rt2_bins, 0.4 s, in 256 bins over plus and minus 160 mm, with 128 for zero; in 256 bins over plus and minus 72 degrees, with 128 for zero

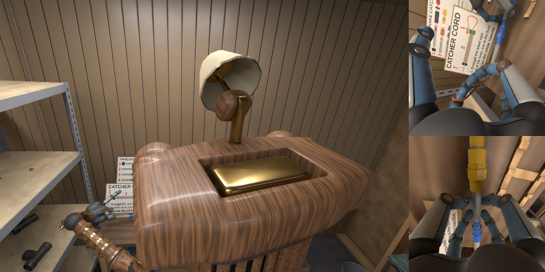R 647 266 56, 0 7 -100, -64 77 6, 30, tips 0 -25 178, 25 0 178, 0 25 178, -24 0 178. L 606 503 200, 73 -43 -53, -63 -72 -28, 0, tips 0 7 163, 121 0 174, 0 -8 162, -121 0 174. Base. Camera -453 298 1127, 86 -33 -39, -33 -94 5

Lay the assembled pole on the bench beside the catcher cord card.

0 128 128 126 128 128 128 235 128 128 129 128 128 128 128 128 128 128 128 128 128 128 124 128 128 128 255 128 128 128 128 128 128 128 128 128 128 128 128 128 128 128
